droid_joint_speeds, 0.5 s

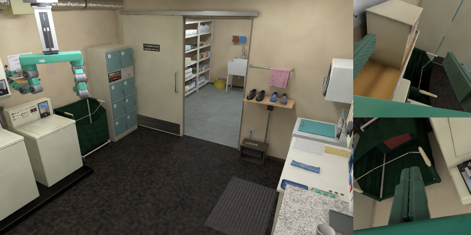R joints -1 -61 32 134 155 102 130, 272 -202 333, 35 13 -93, -34 94 0, 0. L joints 43 -10 78 50 121 -113 154, 521 399 657, 69 -71 -12, -72 -70 -1, 104. Torso joints 629. Base. Camera -2993 -3 1359, 82 -40 -40, -44 -90 0

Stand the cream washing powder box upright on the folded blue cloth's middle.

[0.00, 0.03, -0.05, 0.01, 0.00, -0.01, 0.00, 1.00, -0.11, 0.62, -0.28, -0.56, 0.11, -0.24, -0.10, 0.00, 0.006, 0.000, 0.000, 0.000]
